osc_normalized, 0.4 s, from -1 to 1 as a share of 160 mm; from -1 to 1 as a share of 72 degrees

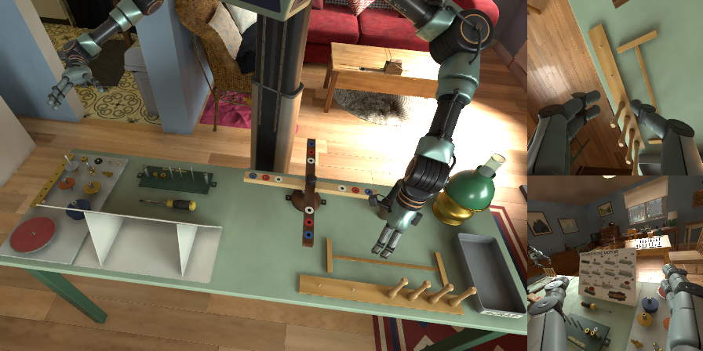R 487 -374 318, 60 79 -7, 78 -61 -17, 126, tips 0 -75 146, 12 74 147, -12 74 147. L 351 608 198, 27 1 -96, -96 -4 -27, 41, tips 0 30 145, 12 -28 146, -12 -28 146. Base. Camera 858 525 916, -56 -32 -76, -55 84 5

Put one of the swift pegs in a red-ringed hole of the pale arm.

[0.000, 0.000, 0.000, 0.000, 0.000, 0.000, -1.00, 0.000, 0.000, 0.000, 0.000, 0.000, 0.000, 0.000, 0.000, 0.000, 0.059, 0.415, -0.082, 0.008, -0.052, 0.208, 0.35, 0.000, 0.000, 0.000, 0.000, 0.000, 0.000, 0.000, 0.000, 0.000, 0.000, 0.000, 0.000]
